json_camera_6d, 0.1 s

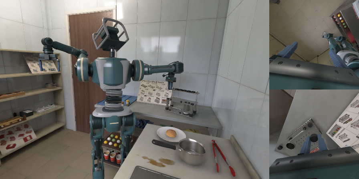R 371 -13 1394, -4 97 22, -43 -22 88, 24. L -665 -157 1043, -3 98 22, 97 -2 25, 110. Base. Camera 519, 3 -98 -22
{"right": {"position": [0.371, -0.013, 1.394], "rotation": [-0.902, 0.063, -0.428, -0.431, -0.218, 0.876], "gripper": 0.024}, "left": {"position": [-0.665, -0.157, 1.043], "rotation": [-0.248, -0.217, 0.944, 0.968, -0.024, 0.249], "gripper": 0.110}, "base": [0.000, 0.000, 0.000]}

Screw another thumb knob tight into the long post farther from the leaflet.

{"right": {"position": [0.417, -0.019, 1.373], "rotation": [-0.939, 0.047, -0.341, -0.343, -0.216, 0.914], "gripper": 0.000}, "left": {"position": [-0.665, -0.157, 1.044], "rotation": [-0.248, -0.218, 0.944, 0.968, -0.023, 0.249], "gripper": 0.110}, "base": [0.000, 0.000, 0.000]}
